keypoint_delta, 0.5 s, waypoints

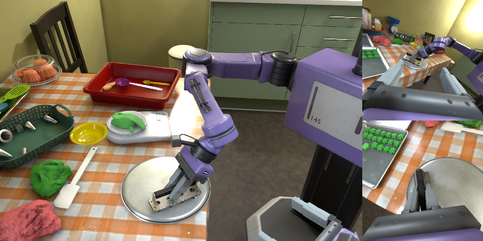R -18 656 588, -57 77 -28, -44 0 90, 19. L 198 522 392, -62 13 77, 75 -18 64, 94. Camera 712, 0 58 81, 100 -1 0

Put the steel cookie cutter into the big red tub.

R497435512491499515507498481 L500501500
